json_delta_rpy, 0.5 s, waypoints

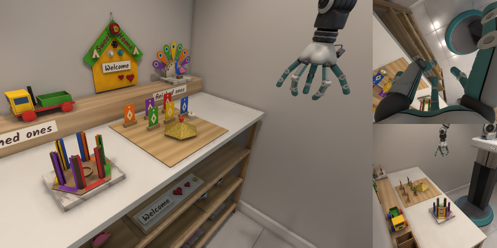R 304 -374 247, 0 0 -100, 0 100 0, 51, tips 0 -6 146, 109 -35 132, 28 38 146, -28 38 146, -86 -28 147. Base. Camera 327 382 435, 43 -78 -46, -86 -51 6

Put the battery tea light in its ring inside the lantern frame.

{"arm": {"position": {"x": 1.6, "y": -1.1, "z": -0.9}, "rotation": {"roll": 0.1, "pitch": 0.1, "yaw": 0.0}, "thumb": {"thumb_x": 0.0, "thumb_y": -0.7, "thumb_z": 0.3}, "index": {"index_x": 0.4, "index_y": 0.1, "index_z": -0.3}, "middle": {"middle_x": 0.2, "middle_y": 0.0, "middle_z": -0.1}, "ring": {"ring_x": -0.2, "ring_y": 0.0, "ring_z": -0.1}, "little": {"little_x": 0.3, "little_y": 0.2, "little_z": 0.1}}, "base": {"forward": 76.7, "left": -39.3, "turn_left": 0.0}}
